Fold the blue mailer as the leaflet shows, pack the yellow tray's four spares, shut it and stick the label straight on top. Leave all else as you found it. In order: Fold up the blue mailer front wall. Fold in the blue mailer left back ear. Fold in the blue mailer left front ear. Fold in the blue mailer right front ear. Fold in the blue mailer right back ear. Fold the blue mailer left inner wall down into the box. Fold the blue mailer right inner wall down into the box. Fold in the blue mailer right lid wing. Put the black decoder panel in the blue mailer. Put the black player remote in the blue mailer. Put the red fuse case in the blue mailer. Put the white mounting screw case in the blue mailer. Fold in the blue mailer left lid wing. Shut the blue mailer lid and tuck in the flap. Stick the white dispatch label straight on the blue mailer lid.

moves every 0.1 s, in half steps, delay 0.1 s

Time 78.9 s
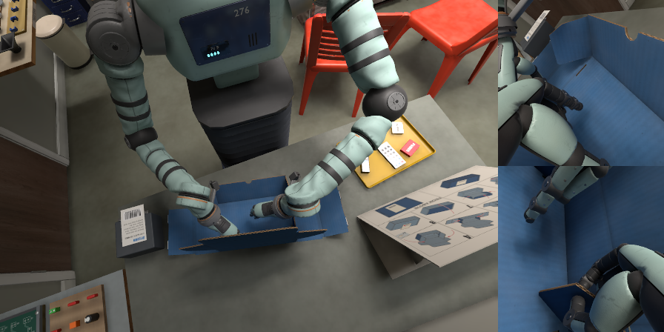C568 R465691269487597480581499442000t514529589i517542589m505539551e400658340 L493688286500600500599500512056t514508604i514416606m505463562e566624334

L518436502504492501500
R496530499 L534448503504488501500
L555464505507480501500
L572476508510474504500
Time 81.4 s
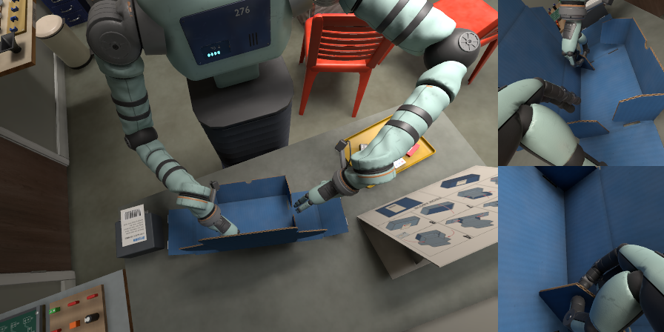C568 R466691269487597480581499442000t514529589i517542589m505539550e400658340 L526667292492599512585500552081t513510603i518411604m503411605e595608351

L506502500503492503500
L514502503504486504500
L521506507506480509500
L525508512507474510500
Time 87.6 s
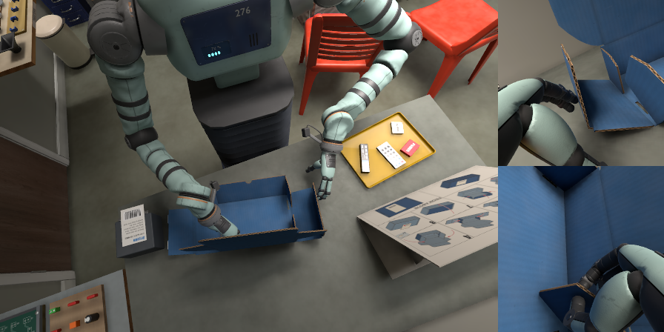C568 R466691269487597480581499442000t514529589i517542589m505539550e400658340 L531689308460587471479522595081t513510603i517408602m503410605e594637394

L472486500489488486500i504507502
L472490497490488484500i503509503
L470490495492486483500i502511503e455538505
L469492497494486483500i501513504
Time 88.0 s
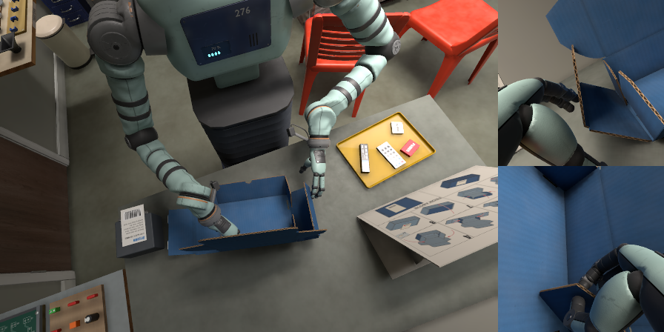C568 R466691269487597480581499442000t513529589i517541590m505539550e400658340 L526686308473588460472533590081t513510603i519409603m503410605e585647398

L470492498494486483500i501514504
L470494498493484484500i500515504
L469496497494482486500i500515503
L469498500499478484500i500514503
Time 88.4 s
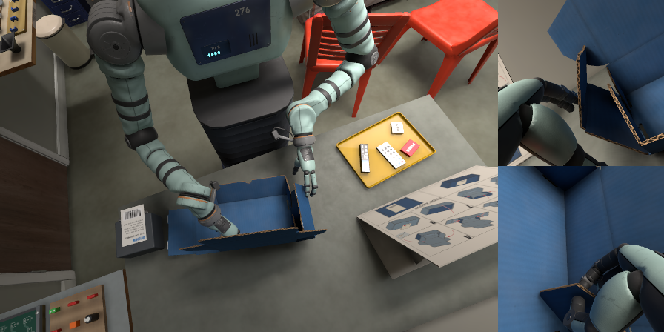C568 R466691269487597480581499442000t514529589i517541590m505539550e400658340 L521684307489587452465541584081t513510603i519412605m503410605e573655399

L467500501499476484500
L466500503499476484500
L467500501500476486500i499513502
L468500495502478487500e429516488
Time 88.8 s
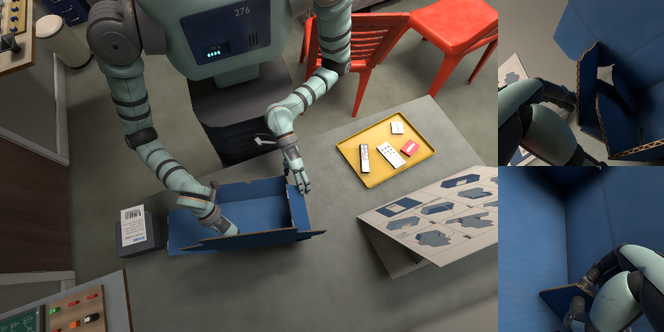C568 R466691269487597480581499442000t513529589i517541590m505539550e400658340 L516683308508586450454548575081t513510603i519414605m503410605e555662400

L472496477511482489500e438512463
L479492459523488492500e441508449
L485494453524500493500i500510502
L488498450518510496500
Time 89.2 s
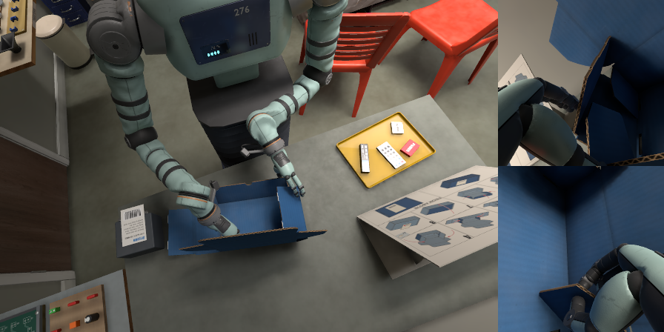C568 R465691269487597480581499442000t513529589i517541590m505539550e400658340 L512681303521589460449545573081t512510603i515424606m503410605e540665394

L492502455513522499500
L492504463510530502500t501500500i503500500
R500532497 L490506473508530503500i503499500
L489508480506530503500i504498500
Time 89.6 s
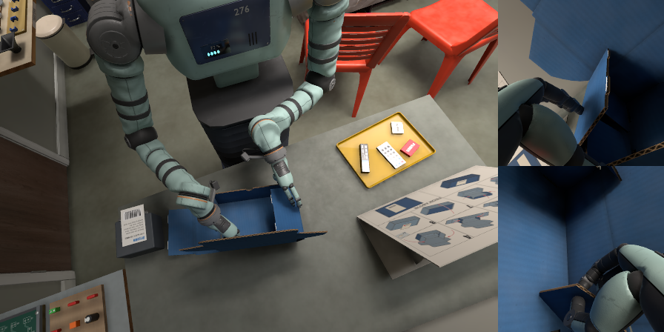C568 R465691269487597480581499442000t513529589i517541590m505539550e400658340 L510680297517592464461540583081t512511603i514425606m503410605e542664386

L489508483506530503500
L490506484507526501500t502499500
L492506489i505501501
Li505501501
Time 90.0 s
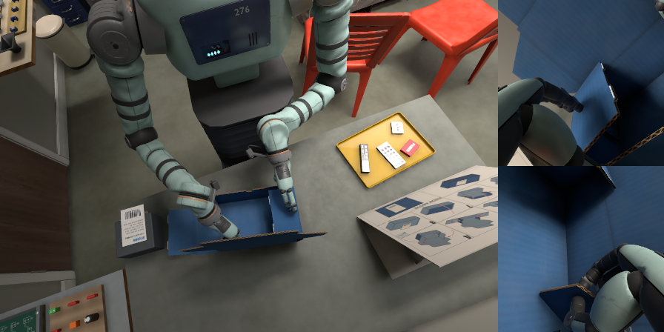C568 R465691269487597480581499442000t513529589i517541590m505539550e400658340 L509680295509593464476537590081t513512603i515422606m503410605e550663383

L496506493503504500500t501498501i506501501
hold
Lt501497500i505501500
R497518497 L492506491503510500500i505500499
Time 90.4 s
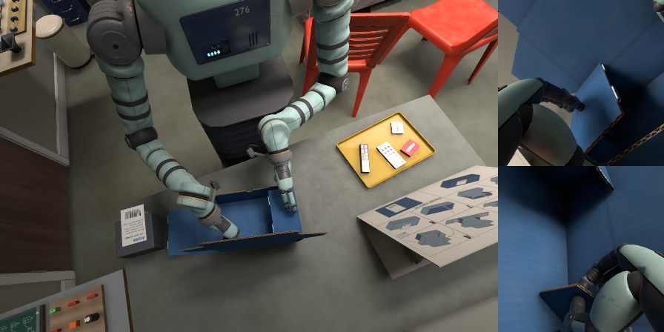C568 R465691269487597480581499442000t513529589i517541590m505539550e400658340 L509680295509593464477537590081t513511603i517422607m503410605e551663383

R497500494 L489506491504520501500t501496500i505499499
R497492494 L489506491506524500500t502496501i504501501
R499494496 L490504493506526500500t502496501
Ri503484487 L492504497507524501500t502496501i500502501
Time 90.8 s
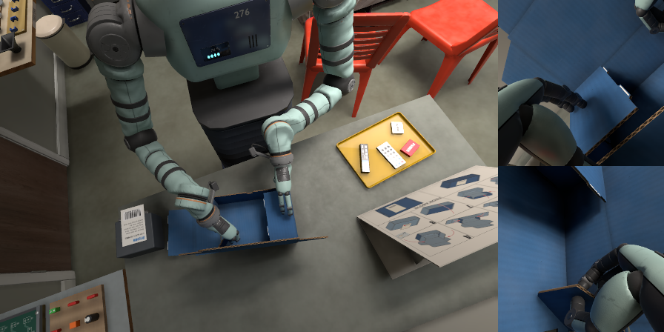C568 R465690268487597481581500442000t513530590i516542591m505538552e400658340 L507681294505594465489535593080t513508603i521421607m503410605e555661382

L492504500511520500500t501496501i499500499
L493506499514518500500t501498500i500499499
L492506497514518500500i500499500
L492508497520518500500t501499500i499501501
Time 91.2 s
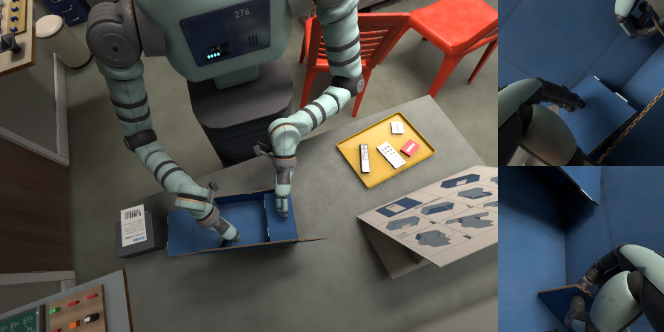C568 R465690268487597481581499442000t513530590i517541591m505538552e400658340 L505682293500596472502528596080t513507603i520420606m503410605e560659378

L492512494527520499500m500501501
L492514494530520496500i498496499
L493514496531516495500i499492498m500503501
L496512496533510496500i499492498m500504501e492486455
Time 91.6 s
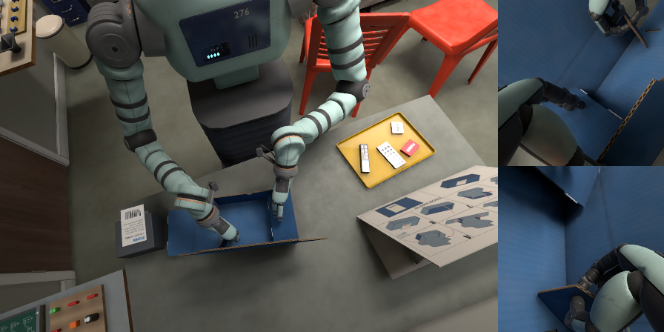C568 R465690268487597481581499442000t513530590i517541591m505538552e400658340 L503684293499600491516509598081t514507603i519418606m503408605e562656370

L500512497531504495500i499495498e488488459
L501512499530498496500t500499500
L503512497530492496500m500503501
R503504503 L506512497527488496500m500503501
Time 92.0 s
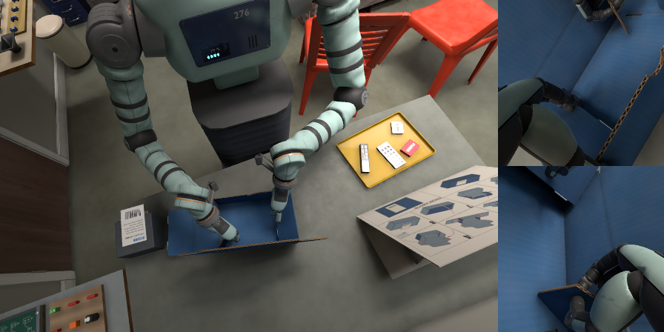C568 R465690268487597481581499442000t513530590i517541591m505538552e400658340 L503687292502599514517485597081t514506603i517414605m504410605e559654362

R503510503 L506510500521486496500
R500514503 L506504506518496496500t500499500
R500518503 L506500514521514496500t499499500
R500520503 L510500518514526497500t499501500m499502500
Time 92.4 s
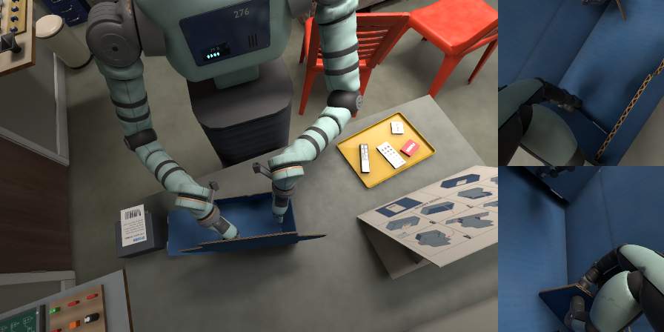C568 R465690269487597480581499442000t513530590i517541591m505538552e400658340 L504688294504595531513469594081t514506603i517414605m505411606e554653357

L513500518500530500500t499504501m498502500
L514502517493532501500t500504500
L515502516491534503500t500503500
L515502510494534503500
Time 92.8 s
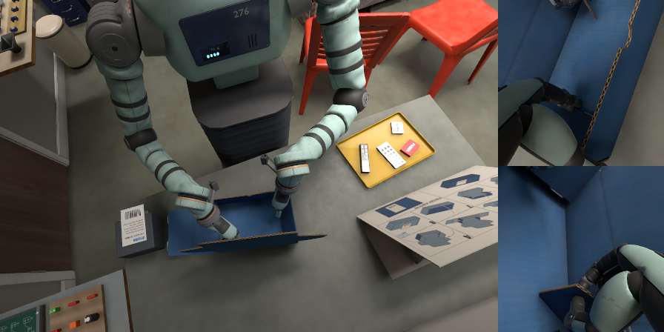C568 R465691269487597480581499442000t513530590i517541591m505538551e400658340 L506688298512595529535468588081t513510603i517414605m504410605e558652358

L514502503494534503500m498503501
L514502497497534503500m498504501
L514502494497532503500t500497501i500499500m499507501
L513502490496532504500m499507500
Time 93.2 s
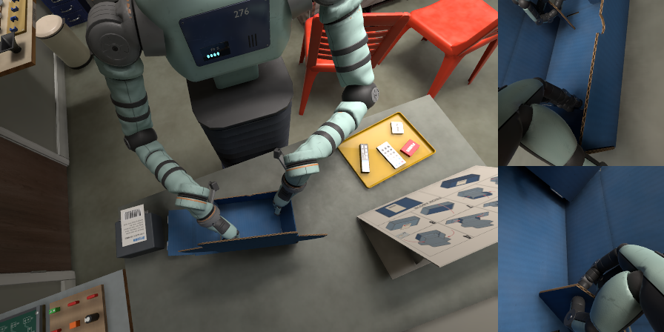C568 R465691269487597480581499442000t513530589i517541591m505538551e400658340 L509689298516596522558473577081t513511603i517414605m503410605e564650359

L514504486494534506500t500497501m500504500
L513504482494534506500t500495501m500501500
L510502479494534506500t500491502i500503501m500501501
L509504477493532507500t500491502i500504501
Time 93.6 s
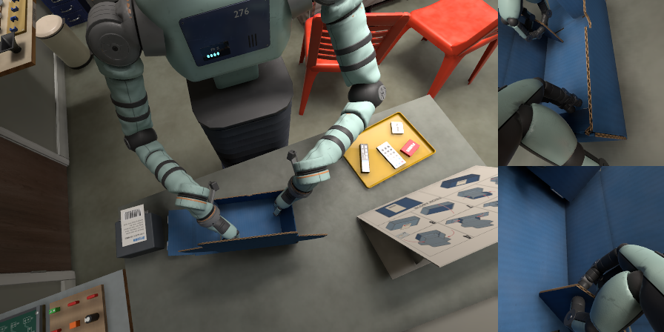C568 R465691269487597480581499442000t513530589i517541591m505538551e400658340 L511690295517598514577478560080t513506605i517414605m504413605e567648358

L509504477493532510500t500493501i500504501
L507504479493532513500
L506504480493530513500
L503504480496530513500t500499500i500501500m500501500
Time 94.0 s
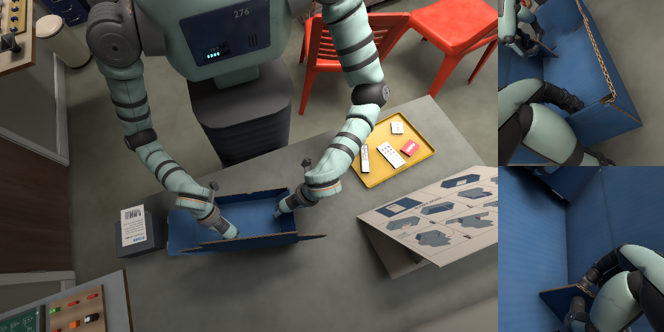C568 R465691269487597480581499442000t513530589i517541591m505538551e400658340 L512691290511599505591488540069t513497606i517418606m504414606e568646356

L502504482496532513500
R500516503 L503502483496530513500t500499500m500501500
R499508501 L502502484498528510500m500501500
R500502500 L499500490500520506500m500501500
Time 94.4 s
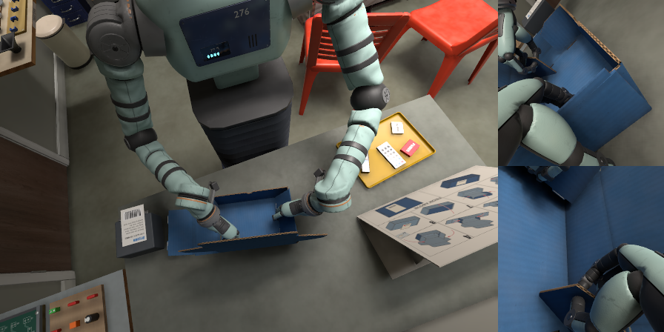C568 R465690269487597480581499442000t513530590i517541591m505538551e400658340 L513692286502600501598498518068t513497606i518418606m504415606e567644352

R500496500 L496498496t500499500i500502501m500501500
R500494500 L494498500
L494498503499500499500
R500498503 L494498503
